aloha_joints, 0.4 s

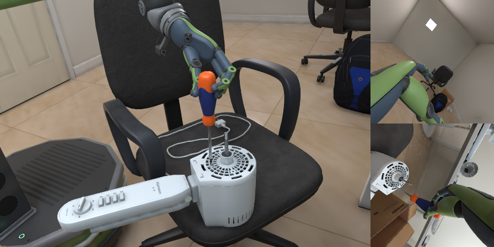R joints 94 54 18 123 35 -89 -95, -3 -726 768, -89 -34 -31, 42 -88 -24, 21, tips 28 48 145, 23 87 145, 6 79 147. L joints -21 51 0 139 -4 -83 56, 533 -87 1014, 38 -88 -27, -92 -36 -12, 118, tips 15 27 141, 23 -110 144, 6 -110 144. Torso joints 525. Camera -432 -980 987, 72 47 -52, 50 -86 -10
[-0.364, 0.897, 0.002, 2.426, -0.074, -1.445, 0.976, 1.00, 0.015, 0.027, 0.141, 0.023, -0.110, 0.144, 0.006, -0.110, 0.144, 1.634, 0.935, 0.308, 2.152, 0.603, -1.554, -1.650, 0.18, 0.028, 0.048, 0.145, 0.023, 0.087, 0.145, 0.006, 0.079, 0.147, 0.525]

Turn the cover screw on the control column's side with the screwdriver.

[-0.364, 0.899, 0.002, 2.425, -0.074, -1.445, 0.976, 1.00, 0.015, 0.027, 0.141, 0.023, -0.110, 0.144, 0.006, -0.110, 0.144, 1.630, 0.946, 0.310, 2.138, 0.614, -1.557, -1.647, 0.05, 0.028, 0.086, 0.131, 0.023, 0.063, 0.142, 0.006, 0.063, 0.142, 0.525]
